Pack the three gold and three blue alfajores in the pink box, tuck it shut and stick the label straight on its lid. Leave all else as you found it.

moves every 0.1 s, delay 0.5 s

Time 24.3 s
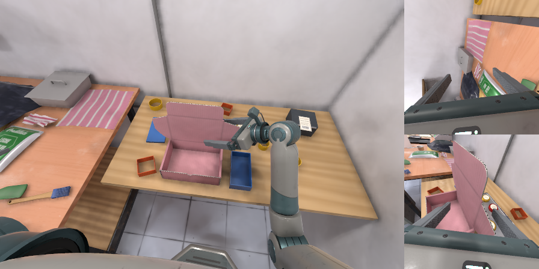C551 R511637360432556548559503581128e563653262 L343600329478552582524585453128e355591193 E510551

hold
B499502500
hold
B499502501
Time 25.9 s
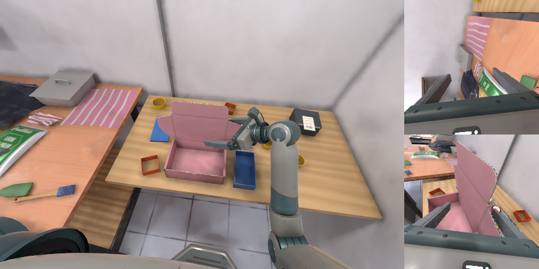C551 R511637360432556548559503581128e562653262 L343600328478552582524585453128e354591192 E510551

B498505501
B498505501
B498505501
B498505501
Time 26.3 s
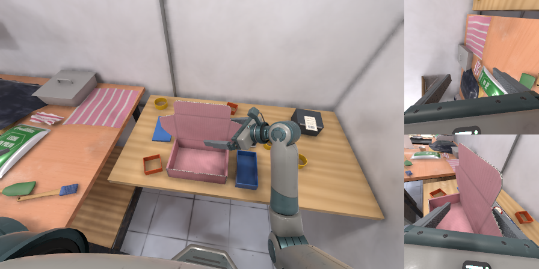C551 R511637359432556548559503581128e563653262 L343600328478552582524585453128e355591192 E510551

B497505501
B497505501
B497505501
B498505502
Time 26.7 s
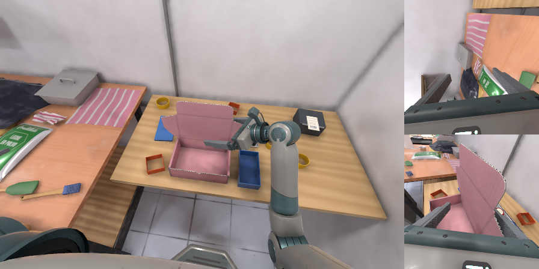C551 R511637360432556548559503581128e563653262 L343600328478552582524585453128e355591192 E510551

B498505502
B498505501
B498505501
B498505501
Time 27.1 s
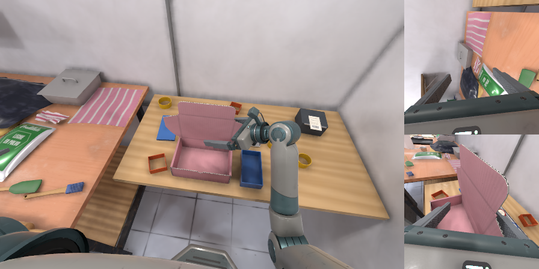C551 R511637359432556548559503581128e563653262 L343600328478552582524585453128e355591192 E510551

B498505501
B497505501
B498504501
B498504501
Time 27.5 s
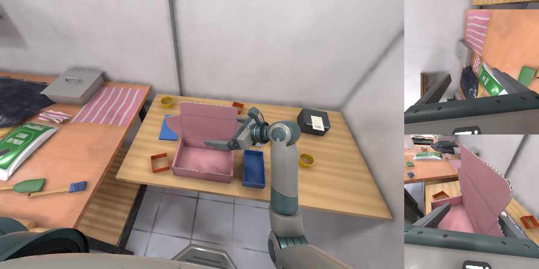C551 R511637359432556548559503581128e563653262 L343600328478552582524585453128e355591192 E510551

B498504501
B498504501
B499503501
B499503500
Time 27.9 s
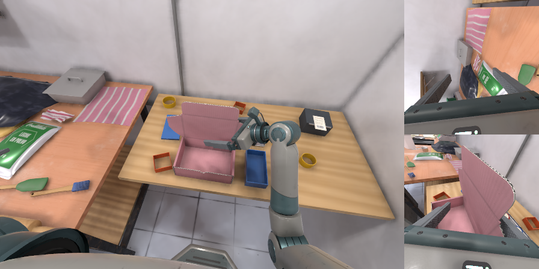C551 R511637359432556548559503581128e562653262 L343600328478552582524585453128e355591192 E510551

B499503500
hold
B499502501
hold
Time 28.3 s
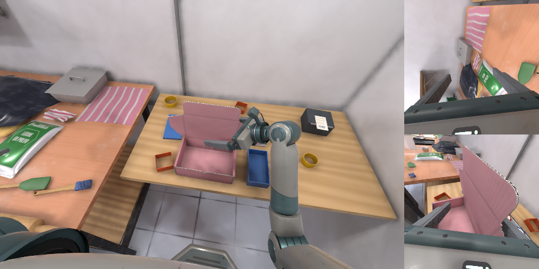C551 R511637360432556548559503581128e562653262 L343600329478552582524585453128e355591192 E510551

hold
B499501500
hold
hold
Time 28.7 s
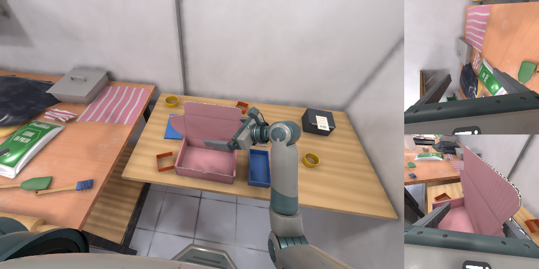C551 R511637360432556548559503581128e563653262 L343600329478552582524585453128e355591192 E510551

B500501500
B499503501
B498505502
B497507502
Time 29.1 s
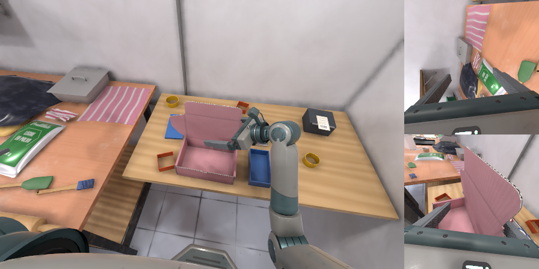C551 R511637359432556548559503581128e562653262 L343600328478552582524585453128e354591192 E510551

B496508502
B496509502
B496509502
B496509502
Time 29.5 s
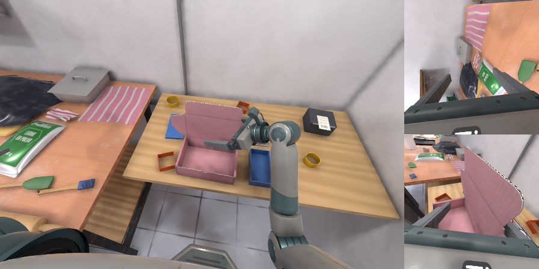C551 R511637359432556548559503581128e562653262 L343600328478552582524585453128e354591192 E510551

B496507501
B498505501
hold
hold
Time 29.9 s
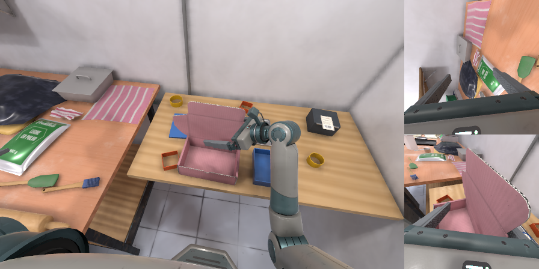C551 R511637360432556548559503581128e562653262 L343600328478552582524585453128e355591192 E510551

hold
hold
hold
hold
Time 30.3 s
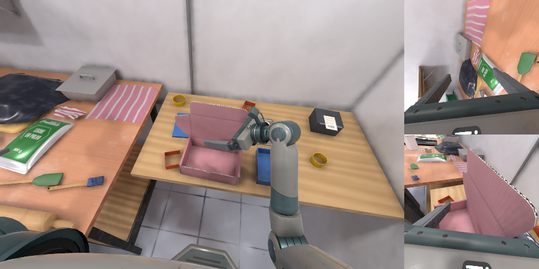C551 R511637360432556548559503581128e563653262 L343600329478552582524585453128e355591193 E510551

hold
L502498500
L503498502501501501500
L503497505502501501500
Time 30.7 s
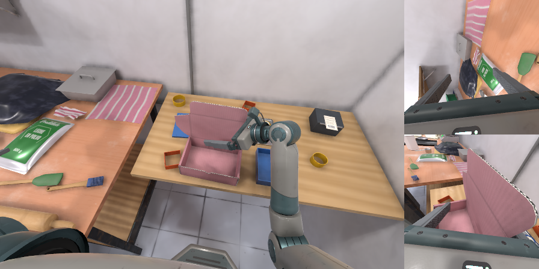C551 R511637359432556548559503581128e562653262 L343600328478552582524585453128e354591192 E510551

L504496509503502501500
R501499499 L505494513505503502500
L507493516506504503500
L508492519507504503500
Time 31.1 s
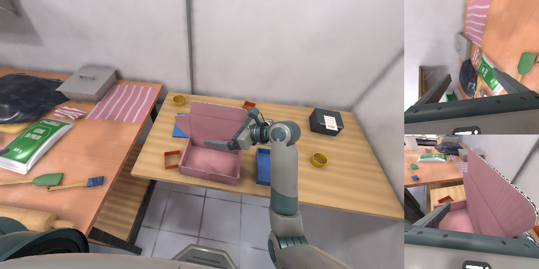C551 R511637359432556548559503581128e562653262 L343600329478552582524585453128e354591192 E510551

L510490523508505504500
L512488526509505504500
L515486529510507505500e497512520
L518484532512507506500e496511521
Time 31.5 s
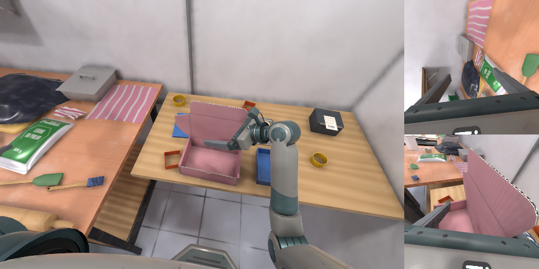C551 R511637360432556548559503581128e562653262 L344599332479549585521587455128e354592194 E510551

L520482534513508507500e496512524
L523479536514509508500
L527476537515510509500
L531473538516511510500
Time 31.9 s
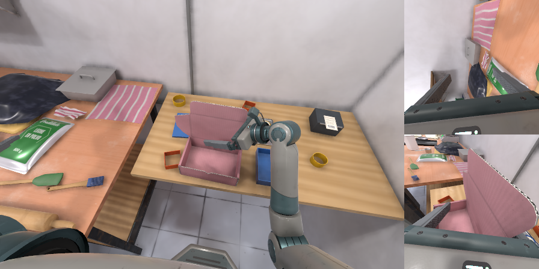C551 R511637360432556548559503581128e562653262 L347596340482541589515591462128e354596199 E510551

L535471537517511511500e497513533
L539468536518512512500e497511535
L544465535519513513500e496509537
L549463533519514514500e497509539
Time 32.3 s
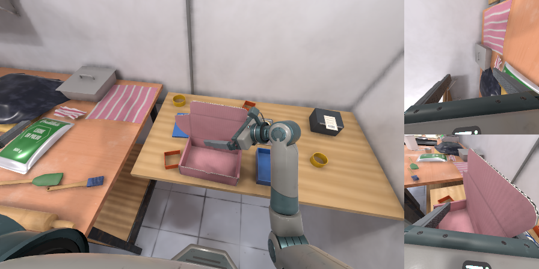C551 R511637359432556548559503581128e562653262 L353591351487527595505596474128e352600206 E510551

L554461531520515515500e497507542
L558460527521515517500e497505543
L563459523522516518500e497503543
L567460518523516520500e497500544
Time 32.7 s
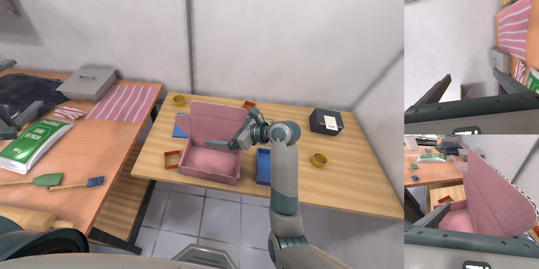C551 R511637359432556548559503581128e562653262 L363582363497508600491599492128e351605216 E510551

L571462512524517521500e497497544
L574464507524517522500
L574468502525516524500
L574473497525515526500
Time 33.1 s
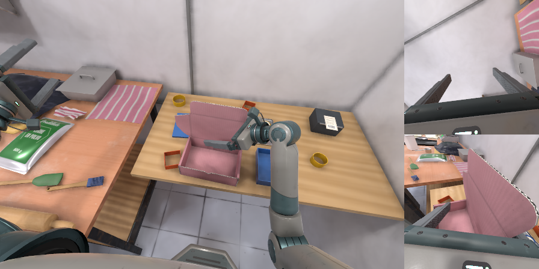C551 R511637359432556548559503581128e562653262 L382569375515485598472594519128e350608232 E510551

L572478493526513528500
L569483491527512530500
L565488489529509531500
L561492489531507532500
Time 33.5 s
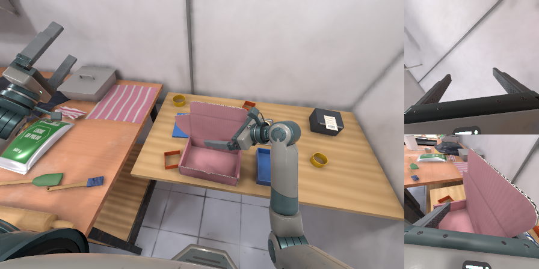C551 R511637359432556548559503581128e562653261 L404557379538467587458577548128e349608246 E510551

L557496489533504532500
L555498489535503532500
L552501489536502532500
L550504490538501532500
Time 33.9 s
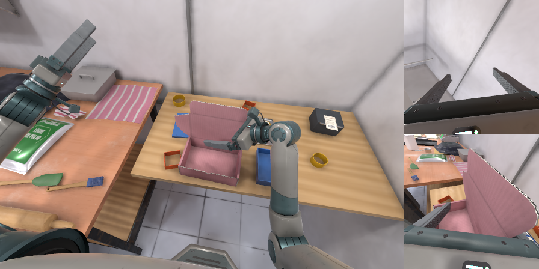C551 R511637359432556548559503581128e562653261 L424552378557460572447549570128e349606256 E510551

L548507490539501531500
L546509490540501531500e508487535
L544512490540501530500e506484533
L541515491541502530500e505480532
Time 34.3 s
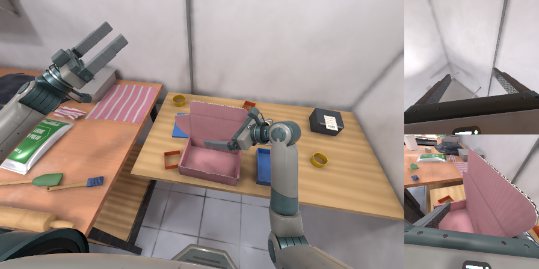C551 R511637359432556548559503581128e562653261 L442550375574461554442501581128e350603267 E510551

L537518491541503529500e506480531
L533520493541504528500e506479530
L530522493540505528500e506479528
L526524495539505527500e505478526
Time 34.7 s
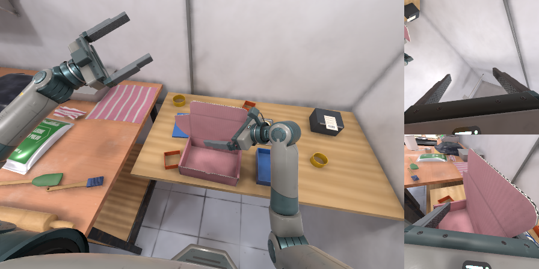C551 R511637359432556548559503581128e562653261 L457553373587469538451449571128e353601279 E510551

L521525497539506527500e505476525
L517526499538507526500e505476523
L512527501537508526500e505476522
L508527502536509525500e505477520
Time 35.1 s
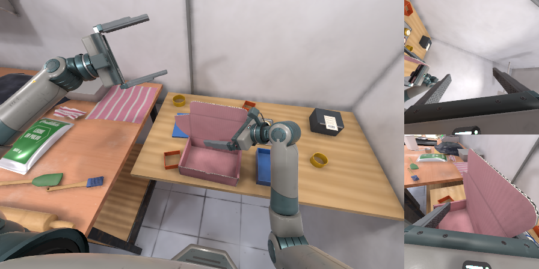C551 R511637359432556548559503581128e562653261 L468559371596485525476411540128e355595288 E510551

L504527504535509525500e504476518
L500526506533510524500e504476517
L497525507532510524500e503475515
L493524509530510523500e504475515
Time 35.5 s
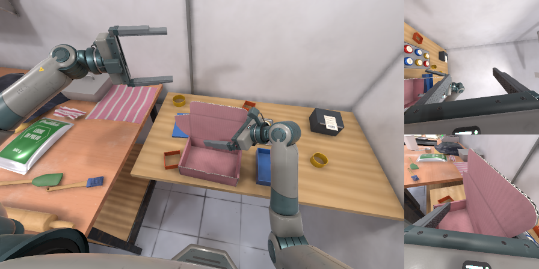C551 R511637359432556548559503581128e562653261 L475567370599505516505400499128e356588296 E510551

L490522510528510522500e503477512
L487521511526510522500e503478511
L485519511524510521500e503479510
L483517512523510520500e503480509
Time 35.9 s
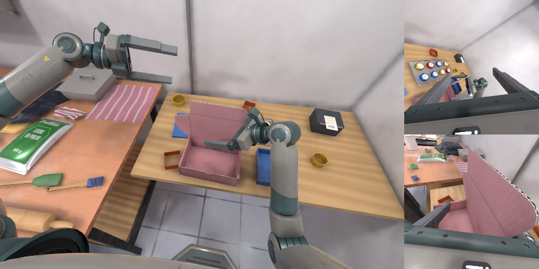C551 R511637359432556548559503581128e562653261 L476576372596526512529413461128e357581302 E510551

L482515512521510519500e503482508
L481513512519510518500e503481508
L481511512517509518500e503484507
L481509511516508517500e502485505
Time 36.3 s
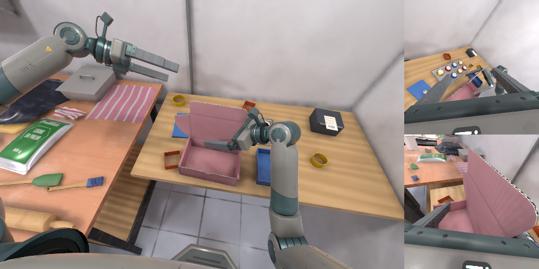C551 R511637359432556548559503581128e562653261 L473584375588546512541438433128e358573305 E510551

L482507510514508515500e502484505
L482506509512507514500
L483505509511507512500
L484504508509506511500e502491503
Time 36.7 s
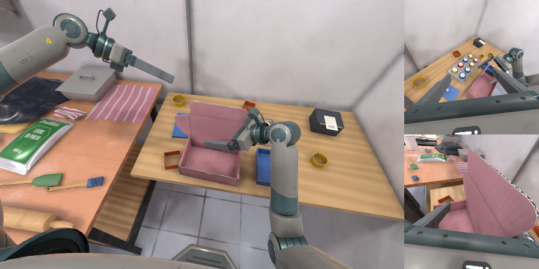C551 R511637359432556548559503581128e562653261 L467589380579560515543464417128e358567307 E510551

Re500499501 L487503507508505510500e502491503
L489502505506504508500e501492502
L491501503505503507500e501493502
L493500502504502505500
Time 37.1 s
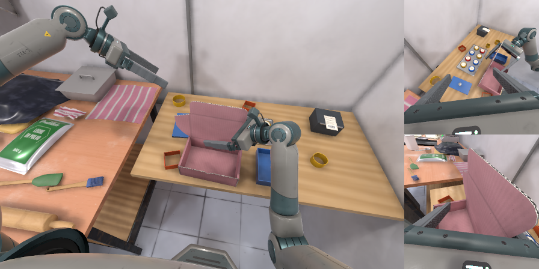C551 R511637359432556548559503581128e562653261 L461591383569569519540484410128e358562309 E510551

L496499501
L498500500502501502500
hold
hold
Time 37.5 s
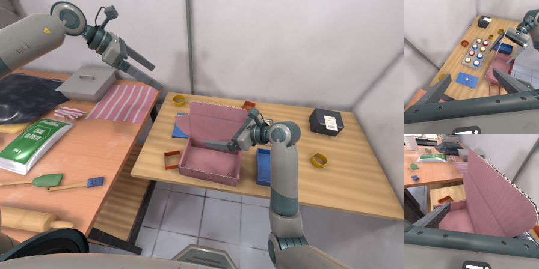C551 R511637359432556548559503581128e562653261 L456593386563575521536496407128e358559309 E510551

hold
R510494498
R519489498
R532482498
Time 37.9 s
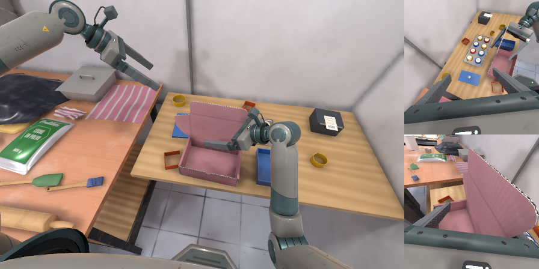C551 R511637359432556548559503581128e562653261 L455593386561576522534500406128e358558309 E510551

R540479497
R548476497501500500500
R553477496502500499500
R556481496506501498500
R558487495511503496500
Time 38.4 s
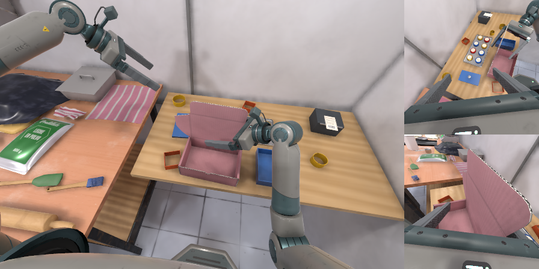C551 R513636359432556548559503581128e564653261 L454593387561576522534500406128e358558309 E510551

R559496495518505494500
R559503495523507492500 L501498498
R558507495527507491500
R558510495529508490500
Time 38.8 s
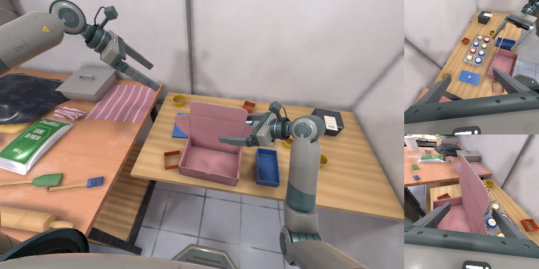C551 R526629358432556548559502581128e572650264 L454593387561576522534500406128e358558309 E510551

R558510495530508490500
R556510494529508490500
R542508495521507493500
hold
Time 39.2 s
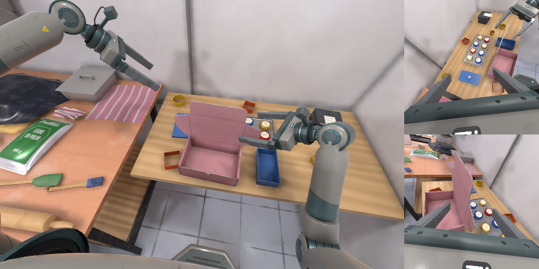C551 R547627357439549562563483576128e583653252 L454593386561576522534500406128e358558309 E510551

R510501498
hold
hold
hold
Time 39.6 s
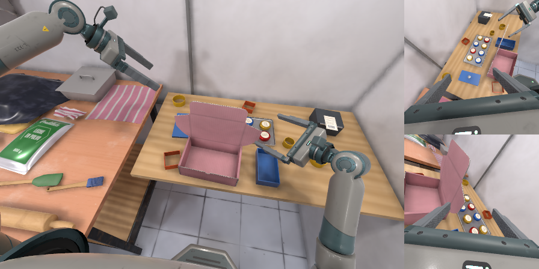C551 R562630357447535578565457563128e585656236 L454593387561576522534500406128e358558309 E510551

hold
hold
R501499498
R502498498
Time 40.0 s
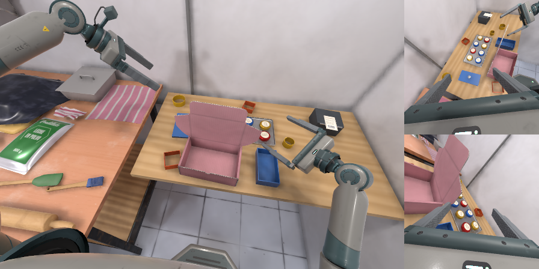C551 R568631356451528583565449556128e584657230 L454593387561576522534500406128e358558309 E510551

hold
hold
R501499498
hold
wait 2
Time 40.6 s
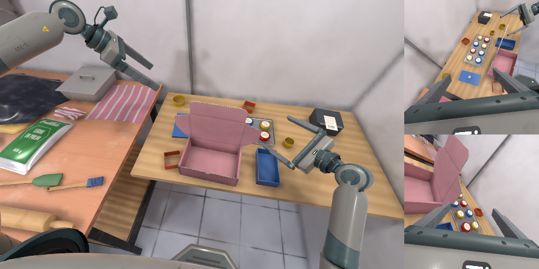C551 R568631356452528583566449556128e584657230 L454593387561576522534500406128e358558309 E510551

R503499501501500498500
R506499504502501495500
R511499508504502491500
R516499512506503486500
R521498516508504481500e513497507
R526496519510504476500e517495508
R532494522512505471500e521494509
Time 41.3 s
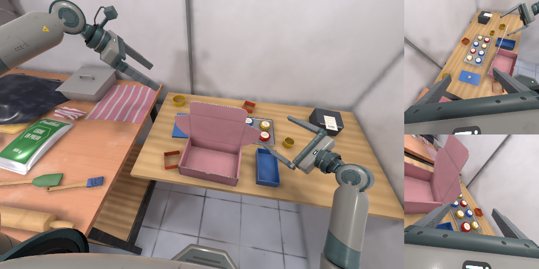C551 R569631356452528583565449556128e584657230 L454593387561576522534500406128e358558309 E510551

R537490525513506466500e523492510
R540486527515506461500
R544479528516506456500
R545473528517506451500
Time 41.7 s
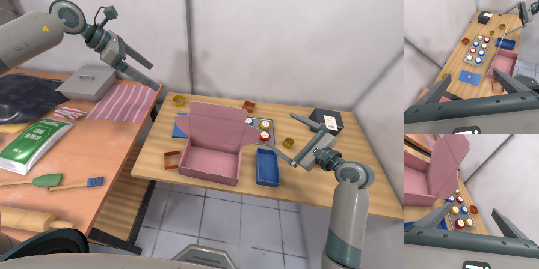C551 R573631360459529586558435550128e588656232 L454593387561576522534500406128e358558309 E510551

R545467527518506446500e531486513
R544459525519506441500
R540452523519505437500
R534445520519505433500
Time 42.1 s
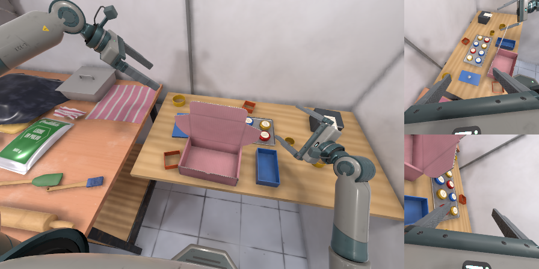C551 R583629368473529592536415538128e593654234 L454593387561576522534500406128e358558309 E510551

R527441517520505429500
R517437514520505425500
R507437510520505423500
R495439506520505420500
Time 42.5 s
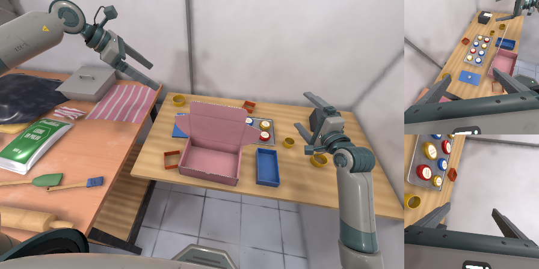C551 R597619377493519598484403518128e603650238 L454593387561576522534500406128e358558309 E510551

R484445503519505419500
R475453500519504418500
R467463497519504418500
R462476494519503418500
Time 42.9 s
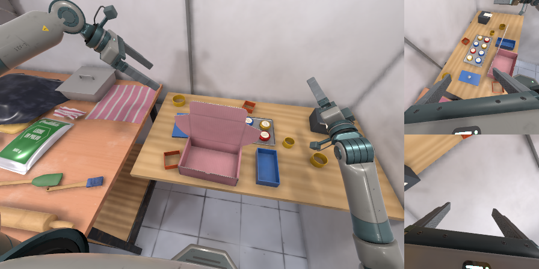C551 R606602384505497600421439502128e614643241 L454593387561576522534500406128e358558309 E510551

R459489492520502418500
R459503491519500419500
R463517491518499421500
R468529490517498424500
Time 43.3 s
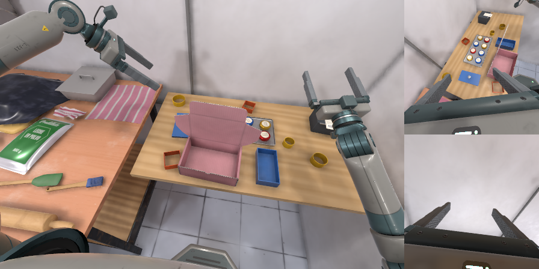C551 R602582386494472596406533504128e629631245 L454593387561576522534500406128e358558309 E510551

R476540489516497428500e523470499
R484547488515495431500
R492551488513494435500
R501553488511493439500
